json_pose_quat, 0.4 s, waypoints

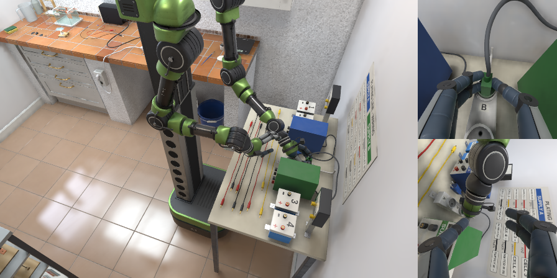R 418 -86 230, 65 70 -29, 16 25 96, 64, tips 0 -42 146, 12 40 147, -12 40 147. L 590 1 79, 82 11 -56, 11 -99 -4, 10, tips 0 13 145, 12 -14 146, -12 -14 146. Base. Camera 480 -906 1180, -28 59 -76, 92 38 -4
{"right": {"position": [0.418, -0.086, 0.230], "rotation": [0.235, 0.274, 0.755, 0.547], "gripper": 0.064, "thumb": [0.000, -0.042, 0.146], "index": [0.012, 0.040, 0.147], "middle": [-0.012, 0.040, 0.147]}, "left": {"position": [0.590, 0.001, 0.079], "rotation": [0.043, -0.882, -0.042, -0.467], "gripper": 0.010, "thumb": [0.000, 0.013, 0.145], "index": [0.012, -0.014, 0.146], "middle": [-0.012, -0.014, 0.146]}, "base": [0.000, 0.000, 0.000]}

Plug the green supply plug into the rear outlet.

{"right": {"gripper": 0.065}, "left": {"position": [0.588, 0.002, 0.059], "rotation": [0.043, -0.884, -0.042, -0.464], "gripper": 0.000, "thumb": [0.000, -0.012, 0.132], "index": [0.012, 0.008, 0.135], "middle": [-0.012, 0.008, 0.135]}}
